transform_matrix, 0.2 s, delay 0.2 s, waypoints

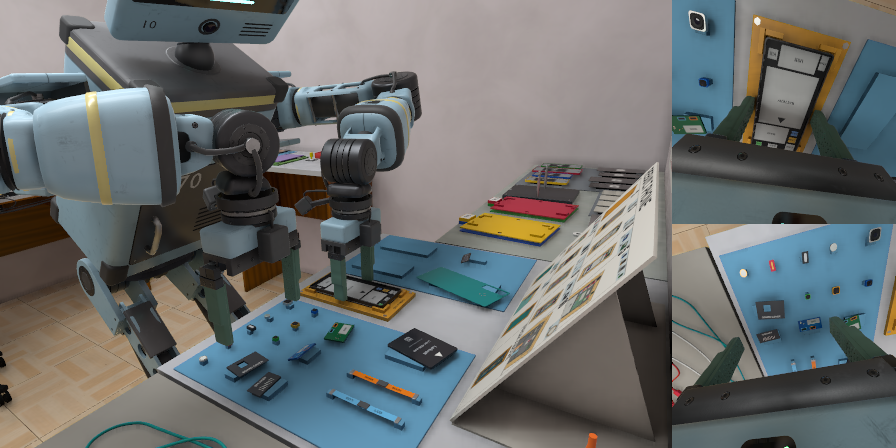R 490 -225 835, 0 0 -100, -1 100 0, 110. L 480 1 775, 0 0 -100, 0 100 0, 73. Base. Camera 855 -558 1098, -56 77 -31, 82 58 -5
right matrix: -1.000 -0.010 0.000 0.490 -0.010 1.000 0.004 -0.225 0.000 0.004 -1.000 0.835; gripper: 0.110
left matrix: -1.000 0.001 0.000 0.480 0.001 1.000 0.005 0.001 0.000 0.005 -1.000 0.775; gripper: 0.073
base: 0.000 0.000 0.000

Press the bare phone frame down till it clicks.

right matrix: -1.000 -0.008 -0.002 0.490 -0.008 1.000 0.014 -0.225 0.001 0.014 -1.000 0.835
left matrix: -1.000 0.001 0.007 0.480 0.001 1.000 0.001 0.001 -0.007 0.001 -1.000 0.779
base: 0.000 0.000 0.001
